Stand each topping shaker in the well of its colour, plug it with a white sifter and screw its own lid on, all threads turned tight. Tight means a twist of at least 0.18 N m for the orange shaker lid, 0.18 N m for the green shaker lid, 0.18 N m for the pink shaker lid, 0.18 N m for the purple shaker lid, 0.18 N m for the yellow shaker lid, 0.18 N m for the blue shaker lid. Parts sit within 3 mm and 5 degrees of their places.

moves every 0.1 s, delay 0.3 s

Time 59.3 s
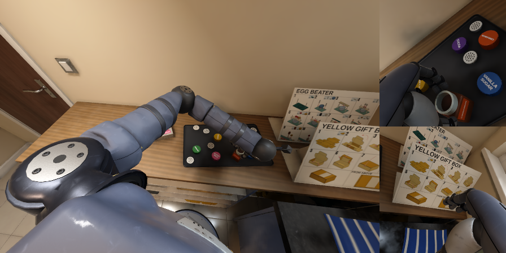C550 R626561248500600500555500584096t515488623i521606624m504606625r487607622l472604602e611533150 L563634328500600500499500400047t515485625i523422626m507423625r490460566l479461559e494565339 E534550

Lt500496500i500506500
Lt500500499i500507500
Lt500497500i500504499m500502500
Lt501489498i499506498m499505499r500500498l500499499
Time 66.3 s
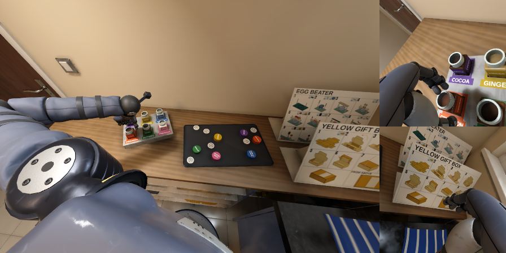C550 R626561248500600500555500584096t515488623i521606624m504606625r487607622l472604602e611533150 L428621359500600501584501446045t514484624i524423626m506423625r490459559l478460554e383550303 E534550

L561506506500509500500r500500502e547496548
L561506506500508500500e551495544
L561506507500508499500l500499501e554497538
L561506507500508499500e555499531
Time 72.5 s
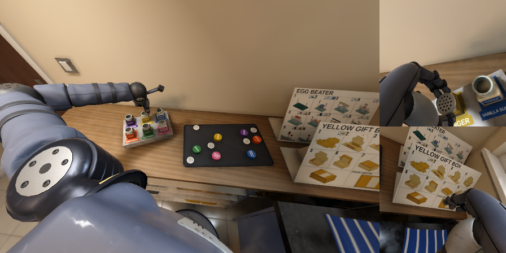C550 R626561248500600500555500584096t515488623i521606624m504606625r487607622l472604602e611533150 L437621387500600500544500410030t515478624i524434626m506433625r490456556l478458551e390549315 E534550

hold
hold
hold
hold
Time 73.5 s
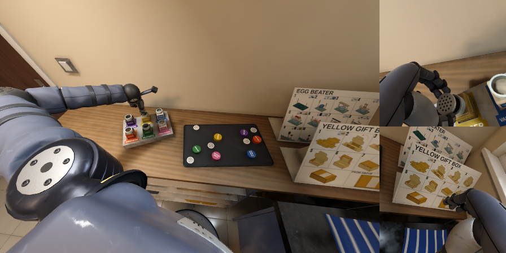C550 R626561248500600500555500584096t515488623i521606624m504606625r487607622l472604602e611533150 L431624389500600500544500410030t515478624i524434626m506433625r490456556l478458551e387549312 E534550

L500505500
L500505500
L500505500
L500505500
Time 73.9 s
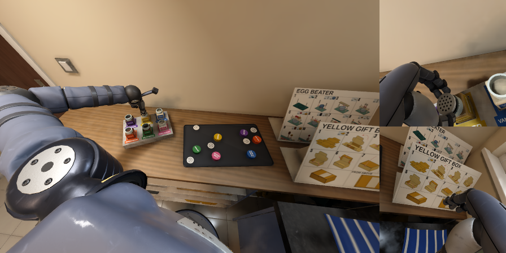C550 R626561248500600500555500584096t515488623i521606624m504606625r487607622l472604602e611533150 L431626389500600500544500410030t515478624i524434626m506433625r490456556l478458551e388549313 E534550

L500504499
hold
hold
hold
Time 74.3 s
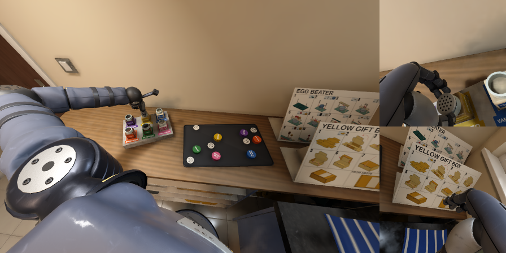C550 R626561248500600500555500584096t515488623i521606624m504606625r487607622l472604602e611533150 L431628389500600500544500410030t515478624i524434626m506433625r490456556l478458551e389549314 E534550

L500501500t500491499i499506499m500504499
L500499500500500500500t500498500i500501500m500501500
Lt500501500i500499500m500499500
L501498500t500502500i500497500m500497500
L503489498500502500500t500503500i500496500m500496500
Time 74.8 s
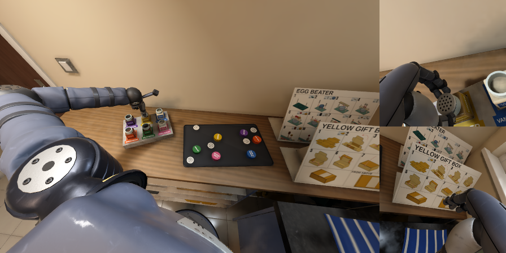C550 R626561248500600500555500584096t515488623i521606624m504606625r487607622l472604602e611533150 L431629389500600500544500410030t514478624i524434626m506433625r490456556l478458551e389549314 E534550

L507479496500503500500t500505500i500493500m500494500r500501501l500500501
L520477490500505500500i500491500m500493500r500502504l501502503
L534481484500507500500t501502500i500494499r500501503l501503504
L548492479500508500500t501500500r500502506l500501503
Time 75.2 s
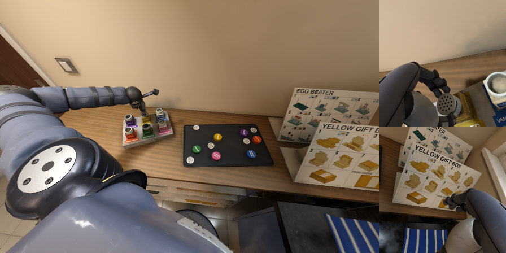C550 R626561248500600500555500584096t515488623i521606624m504606625r487607622l472604602e611533149 L432626389500600501543501410036t514481625i524431626m506430625r490456556l478458551e388549313 E534550

L556504476500508500500r500501504l500500502
Re500501500 L559511475500507500500t500499500i499500500r500500504l500500502e526495532
L558514474499507500500r500500502e533494536
L558513474500508500500r500500502l500500502e539495537
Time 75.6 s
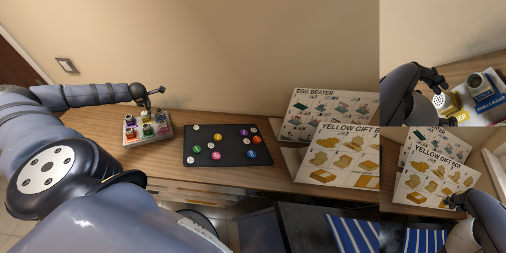C550 R626561248500600500555500584096t515488623i521606624m504606625r487607622l472604602e611533150 L446619383500600501534501406046t515485625i524423625m506423625r490459560l478461555e390549315 E534550

L558515472499508500500r500500502e545499537
L558514473499508500500r500500502l501500502e550501536
L558515474500508500500
L559515474500508499500r500501501
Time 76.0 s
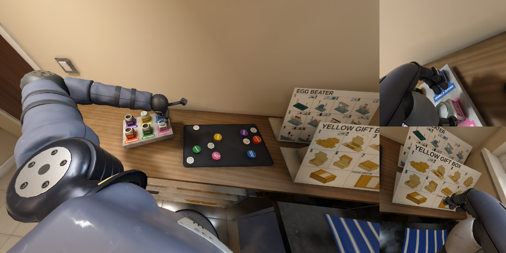C550 R626561248500600500555500584096t515488623i521606624m504606625r487607622l472604602e611534150 L471625371500600501523501403046t515484625i523423625m506423625r490459564l478461557e403547330 E534550

L558514473499507499500l500500501e560512521
L557514474500507500500e563512516
L556515474500508500500e562514510
L550514477500508500500e551513505
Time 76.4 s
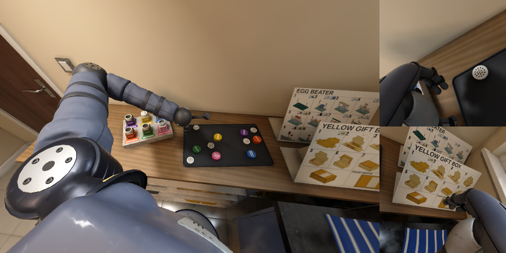C550 R626561248500600500555500584096t515488623i521606624m504606625r487607622l472604602e611534150 L497631359500600501511501401046t515484625i523423625m506423625r490459566l479461559e427549344 E534550

L542513481500508500500e542511501
L529513486500507499500
L517512491500505499500
L508507496
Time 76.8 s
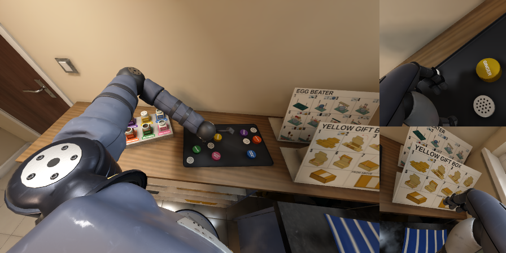C550 R626562248500600500555500584096t515488623i521606624m504606625r487607622l472604602e611534150 L521638348499600500500500400046t515484625i523423625m506423625r490460566l479461559e453555349 E534550

hold
hold
hold
hold
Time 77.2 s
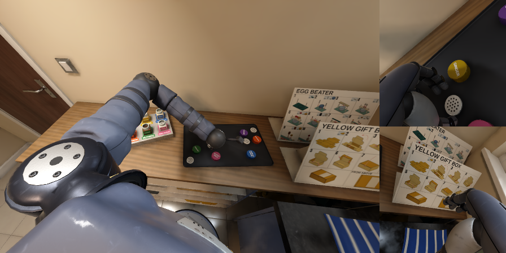C550 R626561248500600500555500584096t515488623i521606624m504606625r487607622l472604602e611534150 L531642344500600501492501400046t515484625i523423625m506423625r490460566l479461559e463559349 E534550

L499504500499501500500
L498510500
L499513501
L500512500
L500510500
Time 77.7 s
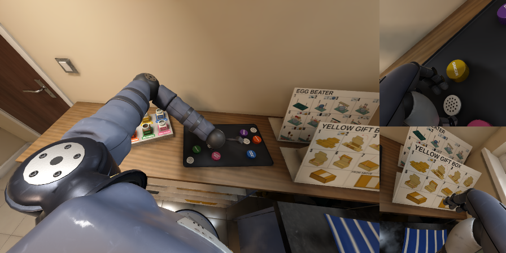C550 R626561248500600500555500584096t515488623i521606624m504606625r487607622l472604602e611534150 L531644344500600500492500400046t515484625i523423625m506423625r490460566l479461559e462559349 E534550

L500507500
hold
L500501500
hold
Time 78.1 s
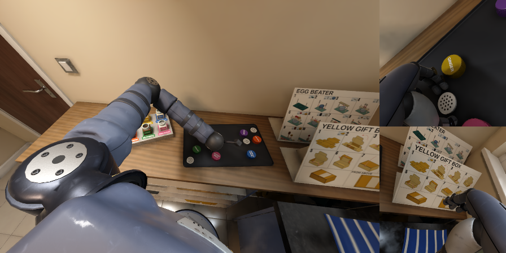C550 R626561248500600500555500584096t515488623i521606624m504606625r487607622l472604602e611534150 L531649344500600500492500400046t515484625i523423625m506423625r490460566l479461559e463563348 E534550

hold
Lt500495500i500504500m500504500
Lm500505500
Lt500495500i500505500
L499500500t500495500i500504500m500505500
Lt500495500i500504500m500505500
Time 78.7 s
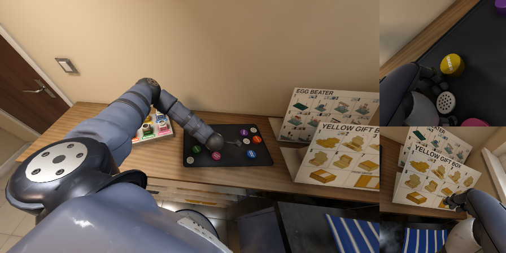C550 R626561248500600500555500584096t515488623i521606624m504606625r487607622l472604602e611534150 L531649344500600500492500400044t515483625i523424625m506424625r490460566l479461559e463563348 E534550

Lt500495500i500504500m500505500
Lt500499500i500504500m501500500
Lt500496499i500501500m500501500
Lt500491498i500502499m500504499r500500498l500500499
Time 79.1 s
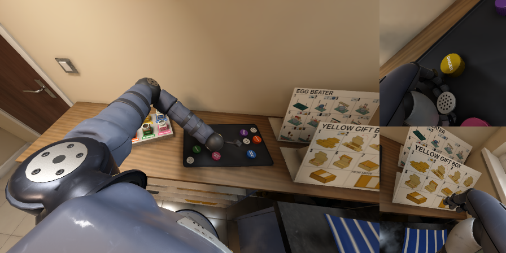C550 R626561248500600500555500584096t515488623i521606624m504606625r487607622l472604602e611534150 L530649344500600500492500400034t515478625i523429625m506430625r490460566l479461559e463563348 E534550

Lt501486497i500504499m500506498r500500497l500500497
L499499500t501486497i499506499m500507498l501500497
L493493502t501486497i499507499r500500497e494492502
L484485504m500508497r500500497l501499498e484486503
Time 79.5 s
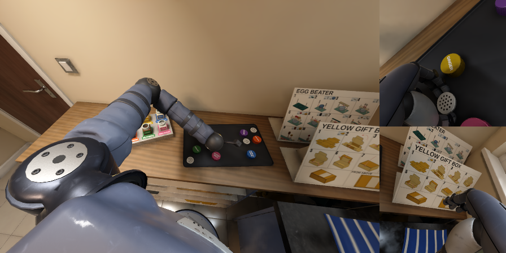C550 R626561248500600500555500584096t515488623i521606624m504606625r487607622l472604602e611534150 L530649344500600500492500400032t515477625i524430625m506431626r490460566l479461559e463563348 E534550

L471481506500499500500l500500498e469484503
L458480509500498500500r500500497l500500498e456482501
L448480512r500500497l500500498e444482496
L442480513500499500500e435483489
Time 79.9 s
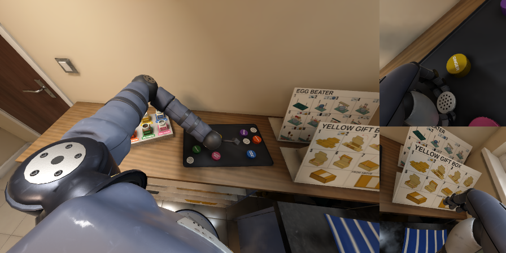C550 R626562248500600500555500584096t515488623i521606624m504606625r487607622l472604602e610534150 L527646345500600500492500400030t515476624i524431626m506431625r491460562l479460556e459560348 E534550

L440480513500498500500t502486497r500499498l500499498e429484481
L440479513e426491470
L440480513500499501500e425496460
L439480513500498501500t501486497r499499499l500499499e429496452
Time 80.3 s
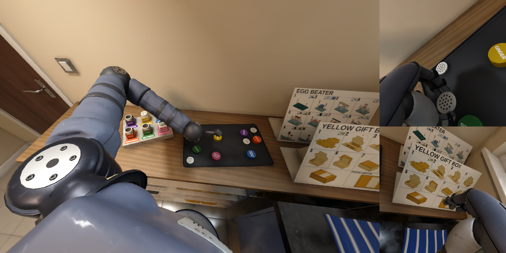C550 R626561248500600500555500584096t515488623i521606624m504606625r487607622l472604602e611534150 L506637350500600500494500400030t515476624i524431626m506431625r491460559l479460553e435552346 E534550

L439480513500498500500
L440481513500498500500
L440481513500498500500m499507498r500499499
L440484513500498500500
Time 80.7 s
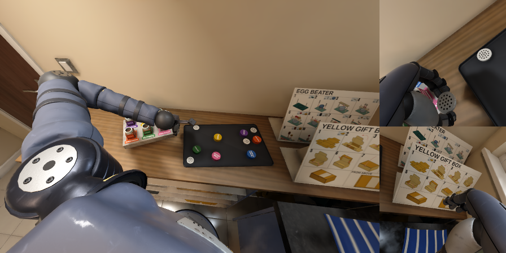C550 R626561248500600500555500584096t515488623i521606624m504606625r487607622l472604602e611534150 L479628356500600500496500400030t516476624i524431626m506432625r490459557l479459552e403549329 E534550

L446492512e476507447
L456502510500498501500
L472510507
L486515504
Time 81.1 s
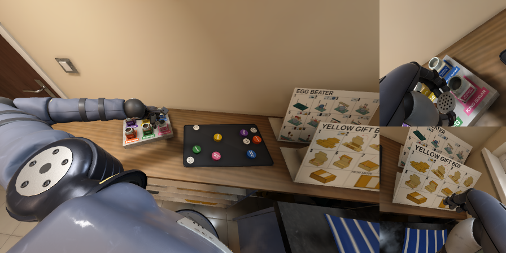C550 R626561248500600500555500584096t515488623i521606624m504606625r487607622l472604602e611534150 L453620361501600500499500400030t516476624i524431626m506432625r490458556l478458551e382550301 E534550

L494511501
hold
hold
hold
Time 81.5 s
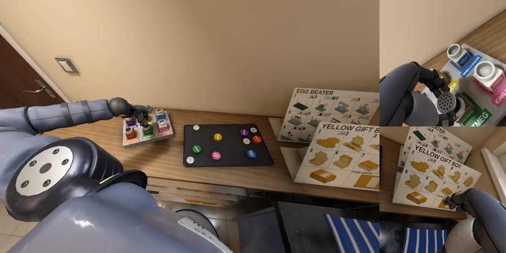C550 R626561248500600500555500584096t515488623i521606624m504606625r487607622l472604602e611534150 L439623364500600500501500400030t516476624i524431626m505432625r490458556l478458551e378551291 E534550

L501501501
L501504501
L500505501
L500505501
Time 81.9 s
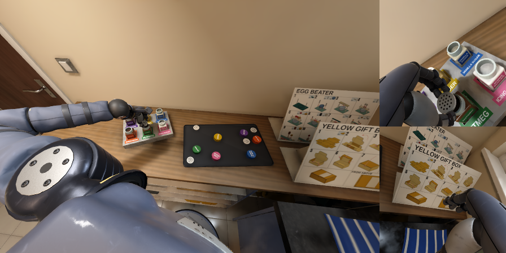C550 R626561248500600500555500584096t515488623i521606624m504606625r487607622l472604602e611534150 L439624364500600500501500400030t516476624i524431626m505432625r490458556l478458551e378551291 E534550

L500505500
L500506500
L500506500
L500506500
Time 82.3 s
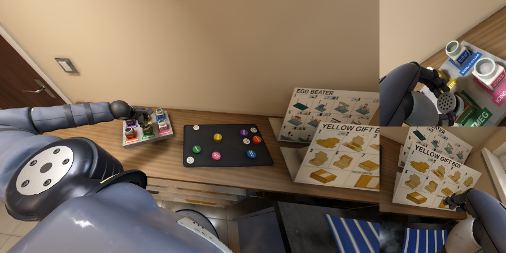C550 R626561248500600500555500584096t515488623i521606624m504606625r487607622l472604602e611534150 L439626364500600500501500400030t516476624i524431626m505432625r490458556l478458551e378551292 E534550

L500505500
Lt500486497m501506498r500499499
hold
hold
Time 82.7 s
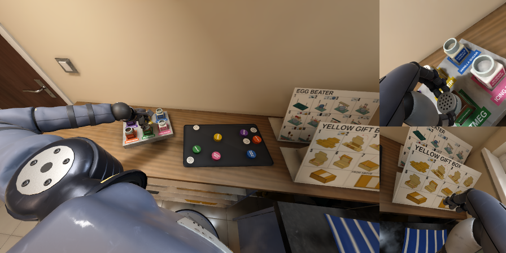C550 R626561248500600500555500584096t515488623i521606624m504606625r487607622l472604602e611534150 L439628365500600500501500400030t516476624i524431626m505432625r490458556l478458551e379551294 E534550

L500500500t500489498m500505499
L500499500t500495499i500502499m500502499
Lt500501500i500499500m499500500
L501498500500501500500t500502500i500498500m500498500
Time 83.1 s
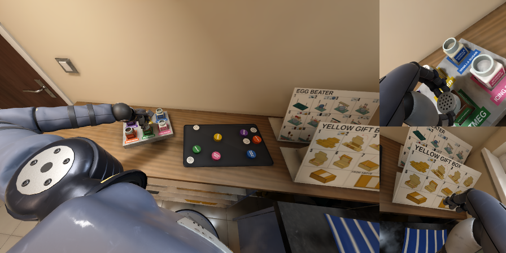C550 R626561248500600500555500584096t515488623i521606624m504606625r487607622l472604602e611534150 L439629365500600500501500400030t515476624i524431626m506432625r490457556l478458551e379551294 E534550

L504491500500504500500t500503500i500497500m500497500
L510484501500509500500t500503500i500496500m500496500
L523484504500516500500t500506500i500494500m500494500r500502504l500502502
L537490507500522500500t500504500m500495500r500501503l501503503
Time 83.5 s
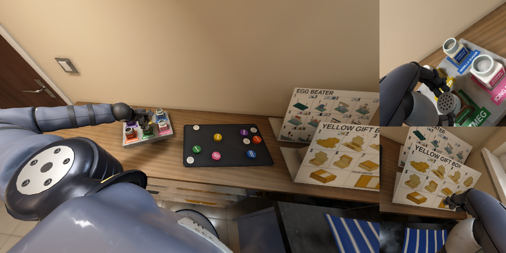C550 R626561248500600500555500584096t515488623i521606624m504606625r487607622l472604602e611534150 L439628365500600500500500400033t515478625i524430625m506430625r490457556l478458551e379551294 E534550

L549499509500525500500r500502507l500502505
L556507510500525500500
L558511511500525500500r500500503l500500503
L559513510500525499500r500500502
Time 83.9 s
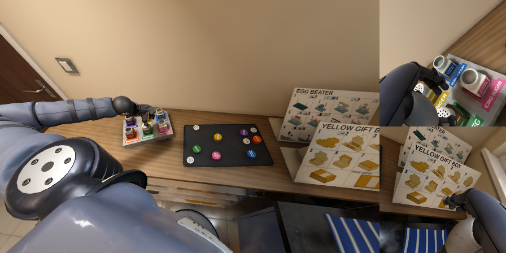C550 R626561248500600500555500584096t515488623i521606624m504606625r487607622l472604602e611534150 L449622366500600500478500403044t515483625i524424625m506424625r490459558l478460553e380550298 E534550

L559513509500524499500r500500502l501500502e538499547
L558514509500524500500e542497545
L557514510501525500500r500500502l500500502e546497541
L554516509500525499500e548498536
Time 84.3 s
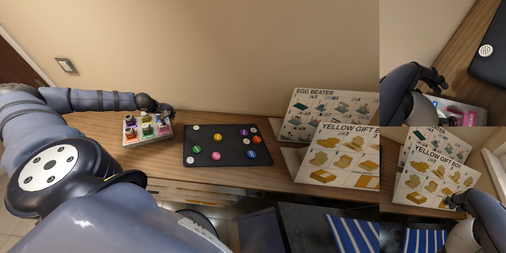C550 R626561248500600500555500584096t515488623i521606624m504606625r487607622l472604602e611534150 L474627371500600500442500418046t515484625i524423625m506423625r490459563l478461557e392549318 E534550

L545518507500524499500l500500501e545497529
L535518506500523500500e541501522
L522517505501520500500e528508513
L512516502501516499500e515514506
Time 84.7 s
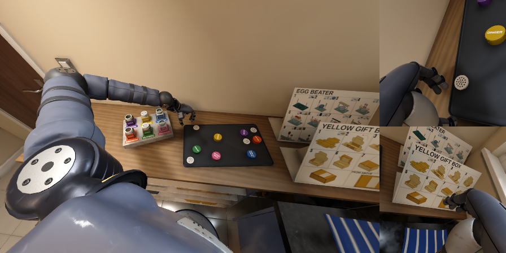C550 R626561248500600500555500584096t515488623i521606624m504606625r487607622l472604602e611534150 L499634375500600499416499446046t515484625i524423625m506423625r490460566l478461559e413548337 E534550

L504510500500509499500e506511502
L501503500e501504500
hold
hold
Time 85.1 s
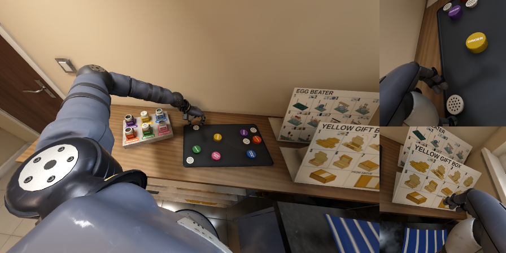C550 R626561248500600500555500584096t515488623i521606624m504606625r487607622l472604602e611534150 L510641377500600500404500473046t515484625i524423625m506423625r490460566l479461560e426551344 E534550

L499505499
L499510500
L499513500
L499513500
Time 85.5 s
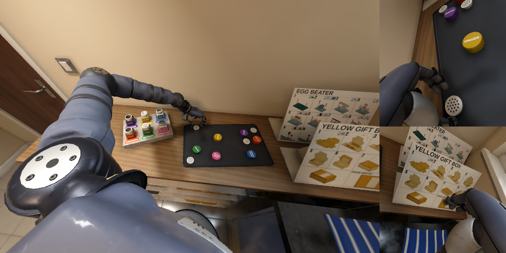C550 R626561248500600500555500584096t515488623i521606624m504606625r487607622l472604602e611534150 L511642377500600500403500475046t515484625i524423625m506423625r490460566l479461560e427552344 E534550

L500511500
L500507500
L500503500
hold
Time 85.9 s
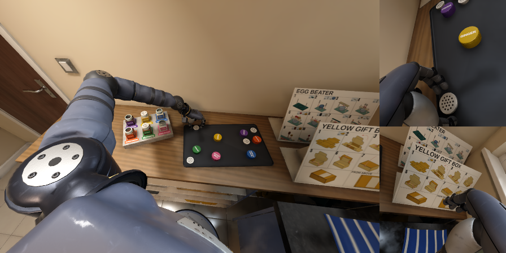C550 R626561248500600500555500584096t515488623i521606624m504606625r487607622l472604602e611534150 L511647377500600500403500475046t515484625i524423625m506423625r490460566l479461560e428555344 E534550

L500501500
hold
Lt501495500i500504500m500504500
Li500505500m500505500
Lt500494500i500505500m500505500
Lt500494500i500505500m500505500
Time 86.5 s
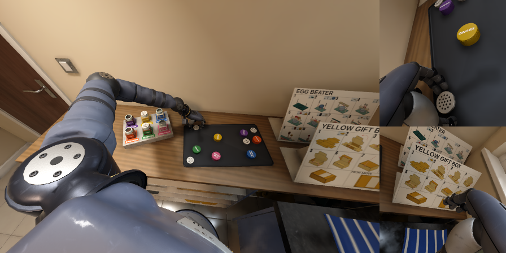C550 R626561248500600500555500584096t515488623i521606624m504606625r487607622l472604602e611534150 L511649377500600500403500475046t515484625i524423625m506423625r490460566l479461560e428556344 E534550

Li500505500m500505500
Lt500494500i500505500m500505500
Lt500493499i500506500m500505500
Lt500492499i500506500m500505500
